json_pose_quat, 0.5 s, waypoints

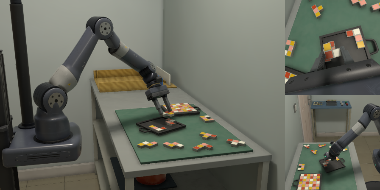R 582 107 86, 29 -50 -82, -87 -48 -2, 48. Base. Camera 170 -1378 588, 19 94 -27, 98 -20 -1
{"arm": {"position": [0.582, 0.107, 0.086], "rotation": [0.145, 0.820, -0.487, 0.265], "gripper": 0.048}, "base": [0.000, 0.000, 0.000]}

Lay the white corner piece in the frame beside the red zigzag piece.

{"arm": {"position": [0.573, 0.167, 0.067], "rotation": [0.159, 0.808, -0.507, 0.254], "gripper": 0.038}}
